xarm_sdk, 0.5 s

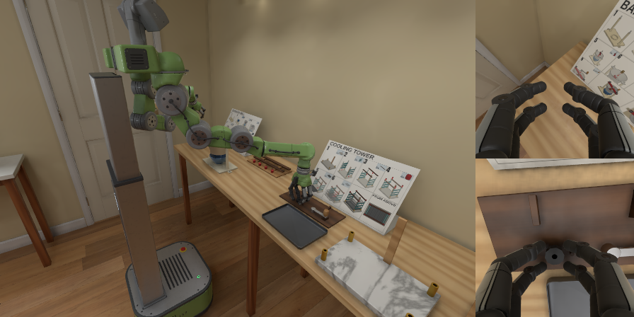R 583 -439 28, 0 0 -100, -3 -100 0, 25, tips 18 -20 147, 18 21 147, -18 21 147, -18 -21 147. L 508 532 264, 47 45 -76, 69 -72 0, 24, tips 18 20 147, 18 -20 146, -18 -20 146, -18 20 147. Base. Camera -195 -1057 668, 51 76 -41, 83 -55 1
right.set_servo_cartesian([582.7, -439.4, 28.2, -179.9, 0.1, -1.7])
right.set_gripper_position(169)
right.move_thumb(18.4, -20.4, 146.8)
right.move_index(18.4, 20.6, 146.9)
right.move_middle(-18.4, 20.8, 146.7)
right.move_ring(-18.4, -20.5, 146.7)
left.set_servo_cartesian([508.3, 532.4, 264.4, 179.9, -40.9, 44.1])
left.set_gripper_position(164)
left.move_thumb(18.4, 20.4, 146.6)
left.move_index(18.4, -20.0, 146.4)
left.move_middle(-18.4, -19.7, 146.2)
left.move_ring(-18.4, 20.1, 146.7)
base.move(0.0, 0.0, 0.0)

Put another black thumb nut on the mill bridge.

right.set_servo_cartesian([582.3, -437.3, 22.1, -180.0, -0.1, -1.7])
right.set_gripper_position(171)
right.move_thumb(18.3, -20.5, 147.0)
right.move_index(18.4, 20.3, 147.3)
right.move_middle(-18.4, 20.5, 147.0)
right.move_ring(-18.4, -20.4, 146.7)
left.set_servo_cartesian([508.0, 532.6, 264.4, 179.8, -40.9, 44.1])
left.set_gripper_position(167)
left.move_thumb(18.4, 20.3, 146.4)
left.move_index(18.4, -20.4, 146.5)
left.move_middle(-18.4, -20.0, 146.3)
left.move_ring(-18.4, 20.0, 146.5)
base.move(0.0, 0.1, 0.0)
